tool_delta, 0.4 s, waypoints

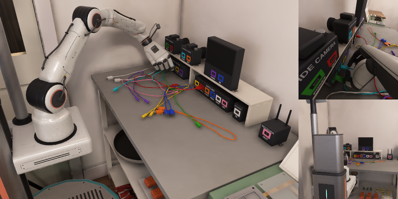R 111 614 1402, 38 88 28, 48 8 -88, 6, tips 24 48 154, 26 85 157, 9 64 89, -14 61 79, -32 59 72. Base. Camera 1504, 0 51 86, 100 1 0

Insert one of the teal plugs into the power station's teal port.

R494501500508505512497t500501500i501499501m500497513r500496510l501497507 B500500500
